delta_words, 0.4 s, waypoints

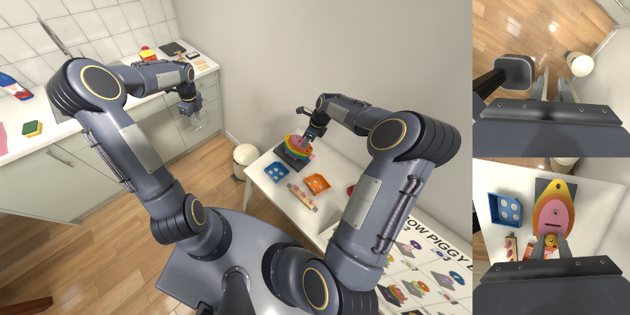R 330 595 458, 0 100 0, 59 0 80, 24. L -190 530 538, 0 100 0, 37 0 93, 29. Base. Camera 749, 0 85 53, 100 0 0

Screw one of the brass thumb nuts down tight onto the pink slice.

R left 1 away 1 cw 55 close 24 L right 0 ccw 1 B500500501
